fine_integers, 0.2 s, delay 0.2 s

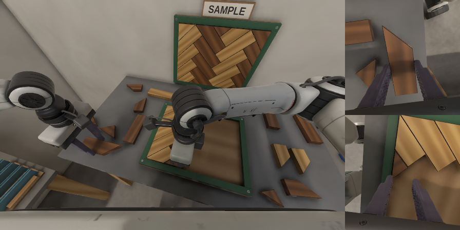R 299 -33 76, 2 0 -100, 97 -25 2, 40. L 342 284 73, 0 0 -100, -97 24 -1, 48. Base. Head 0 52. Camera 145 1 499, 62 0 -78, 0 -100 0
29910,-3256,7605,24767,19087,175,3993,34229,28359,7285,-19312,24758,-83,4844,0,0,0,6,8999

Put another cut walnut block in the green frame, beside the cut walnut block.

31720,-14310,8745,24859,19136,-39,3993,31848,18529,8543,-16322,26856,40,3879,4,-17,-5,-9,8991
